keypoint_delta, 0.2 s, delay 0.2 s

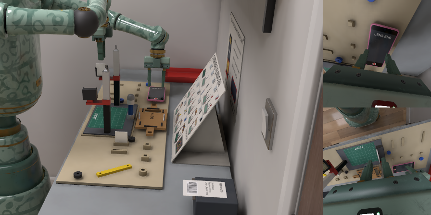R -214 509 1690, 4 100 1, 6 -1 100, 26. L 4 677 1849, -1 98 -21, 100 0 -4, 48. Base. Camera 741, 2 39 92, 100 -4 0

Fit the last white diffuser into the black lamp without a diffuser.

R544453453498500500498500500 L498491449 B500500500
